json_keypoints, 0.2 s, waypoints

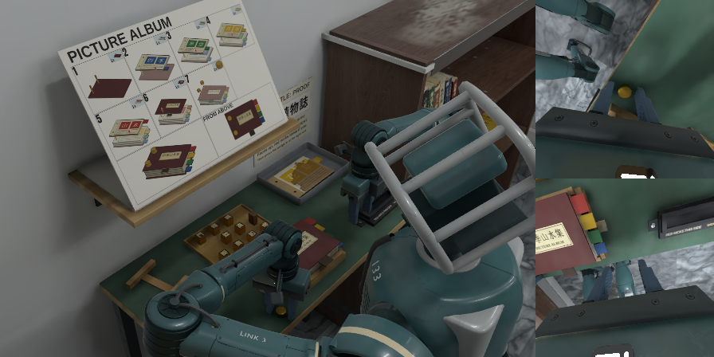R 277 -243 112, -1 0 -100, -17 -99 1, 46. L 323 34 16, 0 0 -100, 98 20 0, 38. Base. Camera -75 708 970, 43 -67 -61, -84 -54 0
{"right": {"points": [278.5, -242.3, 231.9, 282.8, -210.1, 111.8, 271.5, -275.2, 112.1]}, "left": {"points": [323.2, 33.4, 135.7, 351.1, 39.8, 15.6, 294.6, 28.1, 15.7]}, "base": [0.0, 0.0, 0.000]}

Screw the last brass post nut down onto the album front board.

{"right": {"points": [278.8, -241.4, 231.8, 283.0, -209.5, 111.7, 271.8, -274.0, 112.0]}, "left": {"points": [323.1, 33.0, 136.0, 332.8, 35.5, 16.0, 313.2, 31.6, 16.0]}, "base": [0.3, 0.6, 0.001]}
